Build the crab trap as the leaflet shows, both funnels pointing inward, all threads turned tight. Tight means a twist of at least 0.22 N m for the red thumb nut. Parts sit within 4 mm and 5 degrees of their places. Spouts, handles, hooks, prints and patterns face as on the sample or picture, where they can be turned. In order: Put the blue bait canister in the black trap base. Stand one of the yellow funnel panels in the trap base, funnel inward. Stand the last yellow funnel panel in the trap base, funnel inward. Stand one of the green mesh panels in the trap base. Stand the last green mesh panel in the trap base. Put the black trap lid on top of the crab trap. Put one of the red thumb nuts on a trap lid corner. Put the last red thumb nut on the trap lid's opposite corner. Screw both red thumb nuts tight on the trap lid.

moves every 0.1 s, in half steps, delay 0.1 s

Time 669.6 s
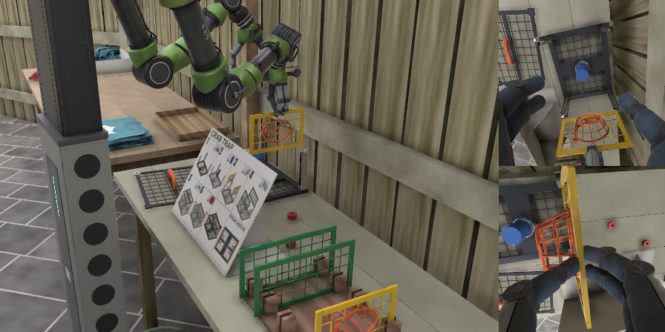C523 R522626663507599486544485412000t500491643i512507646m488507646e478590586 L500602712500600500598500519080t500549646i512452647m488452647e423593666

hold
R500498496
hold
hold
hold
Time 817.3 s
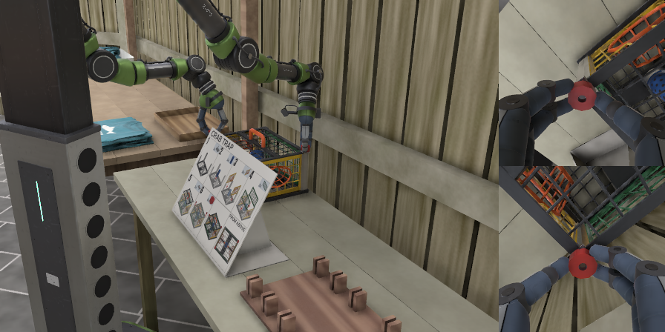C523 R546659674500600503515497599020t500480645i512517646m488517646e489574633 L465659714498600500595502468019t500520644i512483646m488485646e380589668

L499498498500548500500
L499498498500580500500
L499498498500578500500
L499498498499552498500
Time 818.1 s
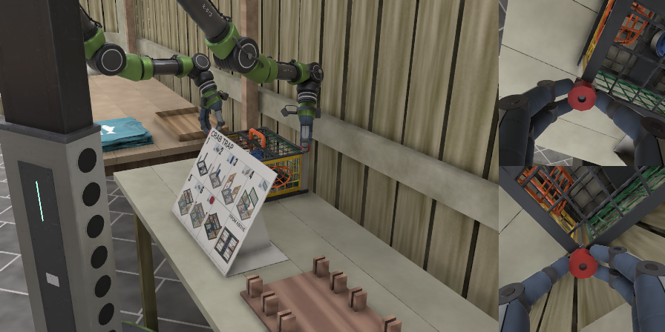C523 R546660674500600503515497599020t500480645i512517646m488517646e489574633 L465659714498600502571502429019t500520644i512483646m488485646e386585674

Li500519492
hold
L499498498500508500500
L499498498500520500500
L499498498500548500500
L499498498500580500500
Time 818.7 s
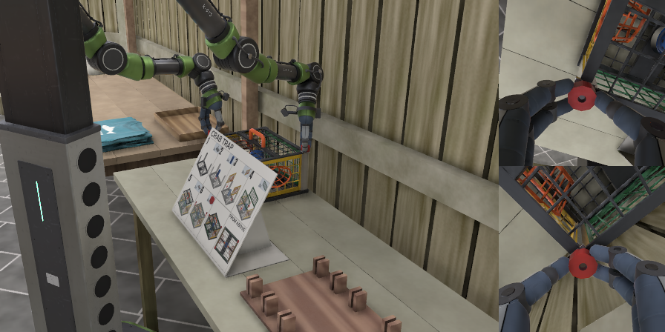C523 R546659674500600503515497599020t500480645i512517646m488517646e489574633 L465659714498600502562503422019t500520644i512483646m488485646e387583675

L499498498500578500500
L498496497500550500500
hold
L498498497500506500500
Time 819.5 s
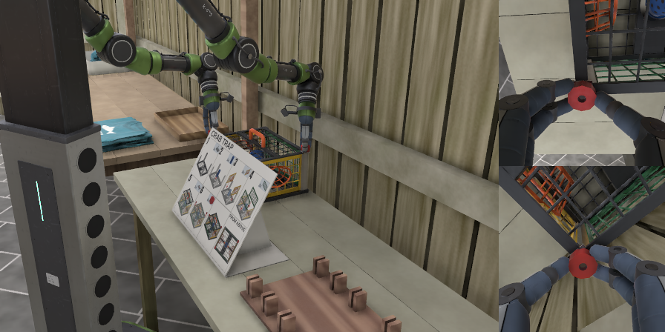C523 R546660674500600503515497599020t500480645i512517646m488517646e489574633 L465659714499600503530503405019t500520644i512483646m488485646e393579679

L498498497500540500500
L498498497500548500500
L498498497500540500500
hold
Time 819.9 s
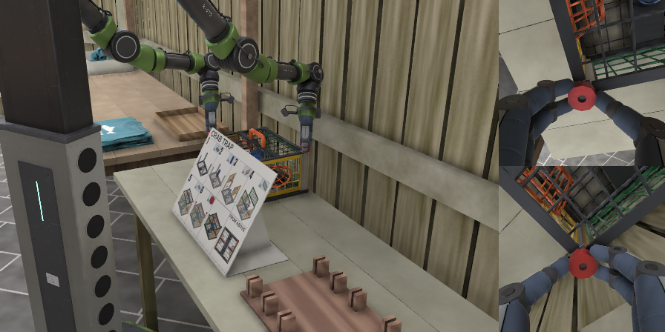C523 R546660674500600503515497599020t500480645i512517646m488517646e489574633 L465659714500600503507503400019t500520644i512483646m488485646e397575681

hold
Li500520491
hold
Rt500515494i500486495m500487495 Lt500485494i500515494m500512495
R498496497500498500500t500505499i500495499m500495499 L498498497500498500500t500495499i500505499m500504499
R498496497500496500500t500499500i500501500m500501500 L498498497500496500500t500501500i500499500m500499500
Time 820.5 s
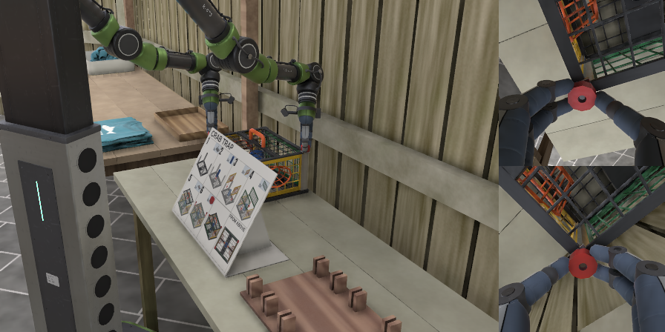C523 R546659674500600503515497599021t500480645i512517646m488517646e489574633 L465659714500600502503502400020t500521644i512483646m488485646e398574681

R498496497500492500500t500498500i500502500m500502500 L498498497500494500500t500502500i500498500m500498500
R498498497500490500500t500497500i500502500m500503500 L498498497500492500500t500503500i500497500m500497500
R499498498502486499500t500497500i500502500m500503500 L498498497500486500500t500504500i500497500m500497500
R499498498502476499500t500498500 L499498498500478500500t500502500m500497500
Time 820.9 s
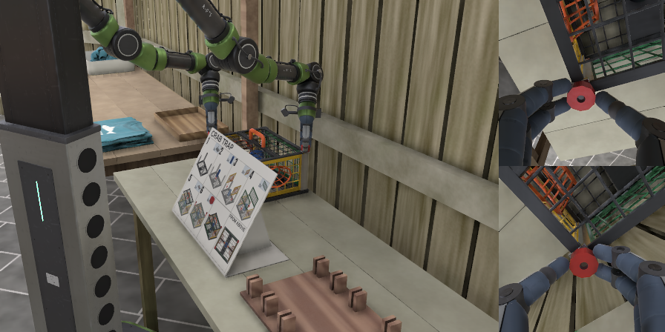C523 R546659674500600503510497599027t500477645i512521647m488521646e488575633 L465659713500600502508502400027t500524645i512479647m488481647e397575681

R497498499502438499500i500501499 L497498499500448500500t500499500i500498500
R498498501502398499500i500501499 L497500499500416500500
R496498500499370498500 L495500499500392500500
R496496498499360498500i500502500m500502500 L495498499500382500500i500498500m500496500
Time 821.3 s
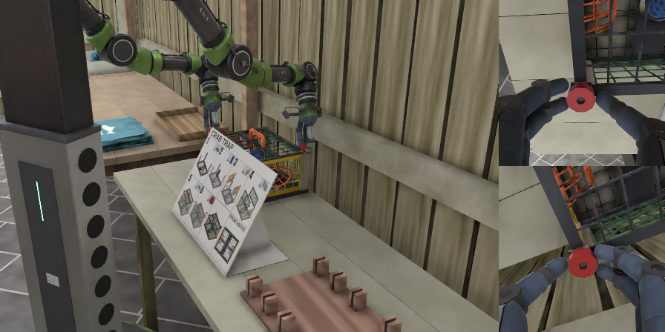C523 R546660674498600504462496592029t500476645i512522646m488522646e481581628 L466659714498600502547503412028t500523645i512477647m488479647e391581677

R496496498499356498500t500499500i500502501 L496496498500380500500t500501501
R498496497499356498500m500502500 L497498499500380500500
R499498498501356497500t500499500 L499498498501380497500t500501500
R499498498502356499500i500501500 L499500498502382499500t500501500
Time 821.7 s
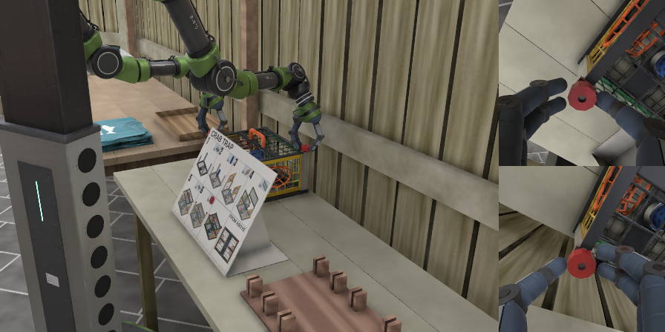C523 R546659674496600501405496532032t500475645i512524647m488524646e471589618 L465659714497600501593503465032t500525645i512476647m488476647e381588669

R497498499502362499500t500499500 L499498498501386497500
R499496498502368499500 L499498498501392497500
R500496500502402496500 L499498498501418497500t500501500
R502496499502444496500
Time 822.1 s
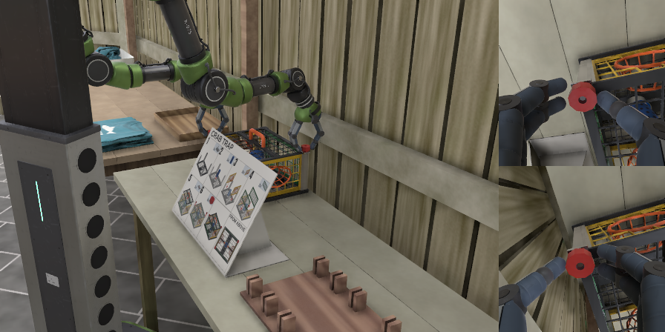C523 R546659674496600498410496457033t500474645i512525647m488524646e467593611 L465659714497600499596503527032t500525645i512476647m488475647e377591663

R500498500
L497498499500496500500
hold
hold
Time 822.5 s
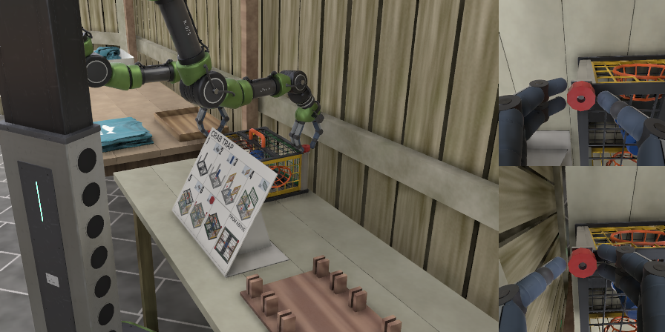C523 R546659674498600499414497449033t500474645i512525647m488524646e467593610 L466659714498600499594502534033t500526645i512476647m488475647e377591663

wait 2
L496500498
hold
L497502499
hold
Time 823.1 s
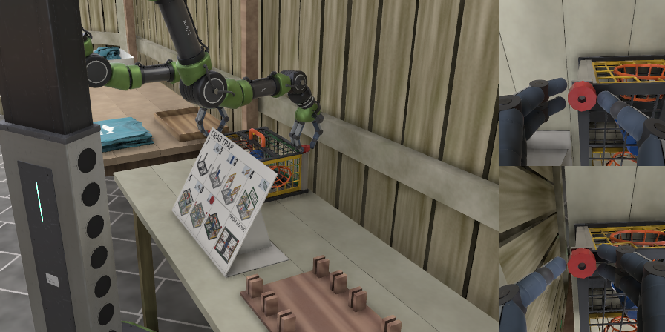C523 R546659674498600499414497449033t500474645i512525647m488524646e467593610 L465659714498600499594502534033t500526645i512476647m488475647e377591663

hold
hold
Rt500504500i500495500m500495500 Lt500496500i500505500m500505500
R497498499500502500500 L497498499500502500500
R497498499500504500500t500504500i500495500 L497498499500504500500t500496500i500505500m500505500
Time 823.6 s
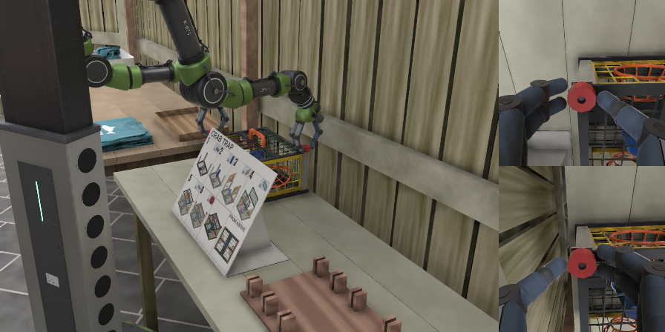C523 R546659674497600499414497449028t500477645i512522647m488521646e467593610 L466659714498600499594502534028t500523645i512479647m488479647e377591663

R497498499500506500500t500499500i500495500m500495500 L497498499500506500500t500501500i500506500m500505500
R496498498500510500500i500495500m500495500 L496498498500510500500t500501500i500505500m500505500
R496496498500520500500i500495500m500495500 L496498498500514500500i500501500m500505500
R496498498500552500500t500505499i500497499m500497499 L499498498500522500500t500495499i500504499m500503499
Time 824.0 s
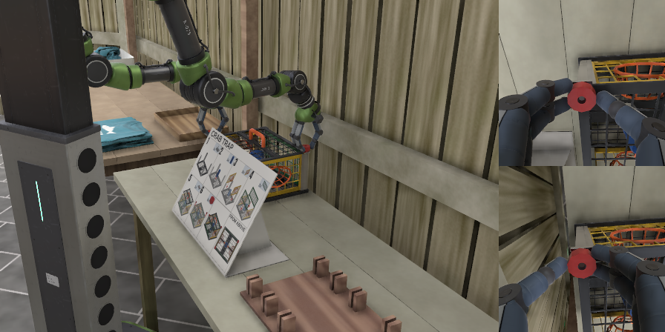C523 R546659674497600499411497455025t500475645i512517647m488517647e467593610 L465659714497600499596503529025t500524645i512482647m488483647e377591663

R499498498500588500500t500515496i500492497m500492497 L500498500500528500500t500486495i500511495m500509496
R500498500500618500500t500523491i500486494m500486494 L500498500500534500500t500480492i500516493m500513494
R499498498499636498500t500524490i500485493m500484493 L497498499500536500500t500485494i500514494m500511495
R497496499499644498500t500523490i500484493m500483493 L497496499501538497500t500484494i500515494m500512495
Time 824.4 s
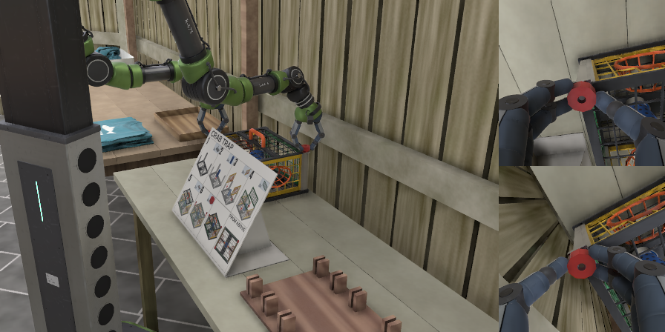C523 R546659674496600501401496513021t500479644i512516646m488517646e469591616 L466659714497600500599503511020t500521644i512482646m488484646e378591665

R497496499499646498500i500483493m500482493 L497496499501540497500t500482493i500517493m500514494
R497496499499646498500 L497496499499540498500t500485495i500515495m500511496
R499496498497646499500t500522491 L497496499500540500500t500486495
R499496498498646501500 L497496499500538500500i500514495m500510496
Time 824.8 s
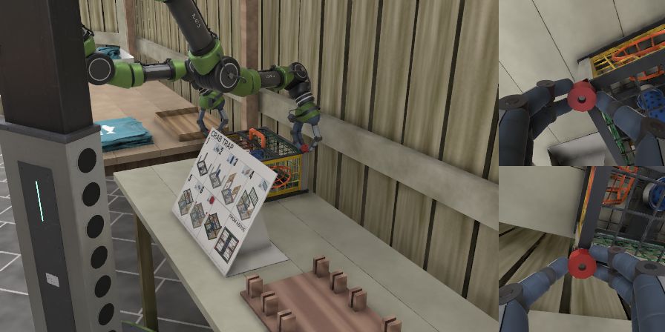C523 R546660674498600503446496584021t500479644i512516646m488517646e478583626 L465659714497600500599503487021t500521644i512482647m488484646e379590666

R498496497498644501500 L499496498500538500500
R498494497498612501500 L499496498500530500500
R498494497498566501500
Lt500484494i500515494m500512495
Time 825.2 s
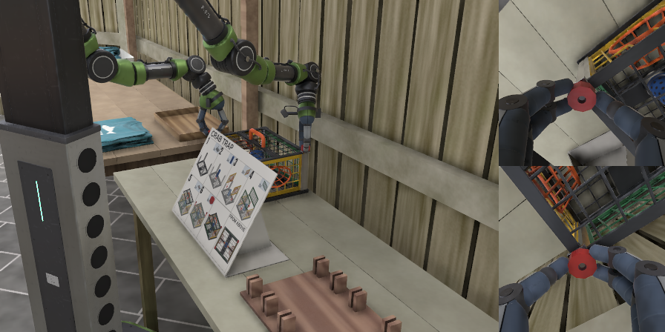C523 R546660674500600503512497599021t500479644i512517646m488517646e488575633 L465659714497600501595503469021t500521644i512482647m488484646e380589668

L497496499t500482493i500517493m500514495
Lt500480492i500519492m500515494
hold
L497496499500508500500m500515494
L497496499500520500500
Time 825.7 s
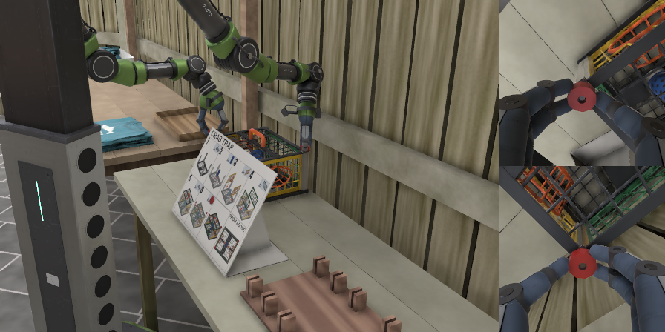C523 R546660674500600503515497599021t500479644i512517646m488517646e489574633 L465659714497600501595503468020t500521644i512483646m488485646e380589668

L497498499500548500500
L497498499500580500500
L499496498499578498500
R498496497 L499496498499550498500
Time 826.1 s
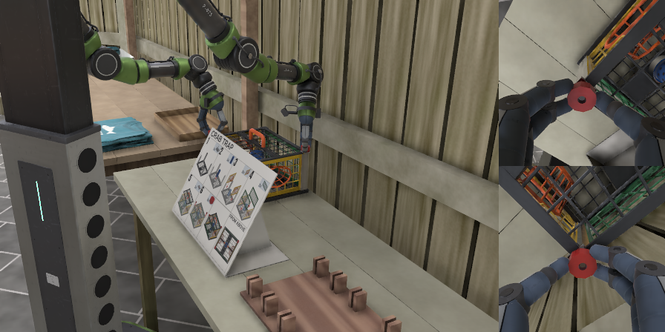C523 R546659674500600503515497599021t500479644i512517646m488517646e489574633 L465660714497600502581503441020t500521644i512483646m488485646e385586673

hold
L499496498500506500500
hold
hold
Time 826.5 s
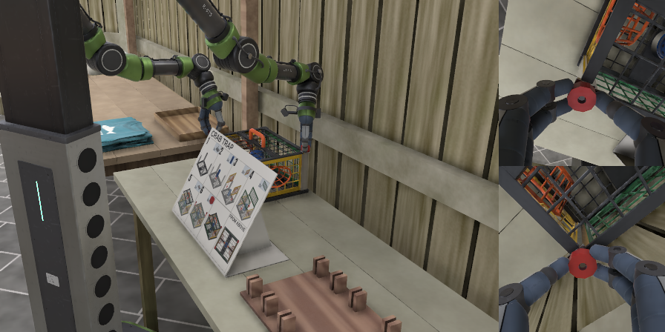C523 R546660674500600503515497599021t500479644i512517646m488517646e489574633 L465659714498600502571503430020t500521644i512483646m488485646e386585674

L499496498500508500500
L499496498500520500500
L499496498500548500500
L498496497500580500500
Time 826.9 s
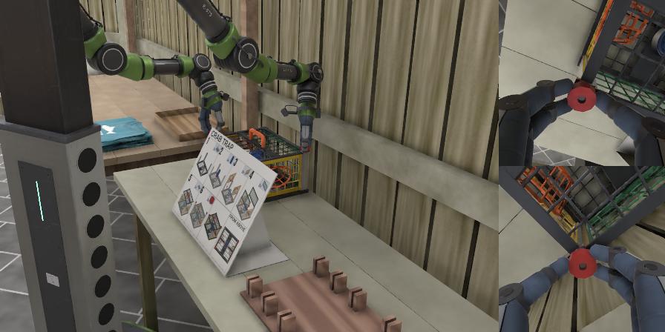C523 R546660674500600503515497599021t500479644i512517646m488517646e489574633 L465660714498600502566503425020t500521644i512483646m488485646e388583675

L498496497499578498500
L498496497499552498500
hold
hold
